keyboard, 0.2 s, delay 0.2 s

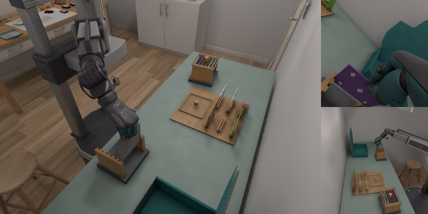R -112 545 441, -4 99 -13, 87 -3 -49, 0, tips 15 42 121, 23 53 121, 6 53 122, -7 29 67, -17 28 70. Base. Camera 747, 0 69 73, 100 0 0

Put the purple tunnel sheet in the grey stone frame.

-
